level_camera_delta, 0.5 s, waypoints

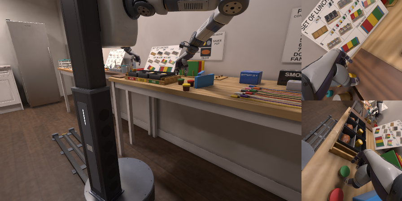R 193 136 996, 0 100 0, -55 0 83, 36, tips 15 12 124, 15 81 125, 6 43 74, -10 40 66, -21 39 60. L -153 111 1591, 0 100 -1, -92 0 -38, 34, tips 15 -13 125, 15 -80 125, 7 -43 74, -10 -40 66, -22 -39 59. Base. Camera 1069, -1 30 95, 100 4 0

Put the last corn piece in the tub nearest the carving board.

R500500500500500500499t500500500i500500500m500500499r500500500l500500499 L476517550501498501501t500500500i500500500m500500500r500500500l500500500 B500500500
